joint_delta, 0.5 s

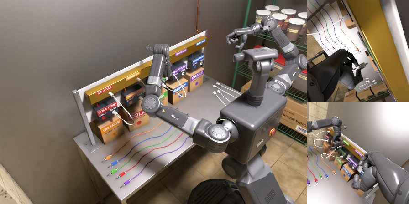R joints 106 86 -53 109 123 -75 8, 342 -312 458, 20 42 -88, 79 47 40, 18, tips 17 24 106, 17 70 108, 6 44 74, -10 40 66, -22 39 59. L joints 96 18 -59 75 89 -102 157, 541 3 347, 19 -82 -53, 1 -54 84, 2, tips 18 -34 106, 19 -57 108, 6 -45 63, -10 -43 56, -22 -41 51. Torso joints 309. Base. Camera -333 810 1103, 61 -46 -64, -64 -76 -6

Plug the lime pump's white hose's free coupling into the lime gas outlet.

Rt500500500i500500500m500500499r500500500l500500499 L508476497429495499453498t502487493i502515491m500500501r500499499l500500500 B500500500
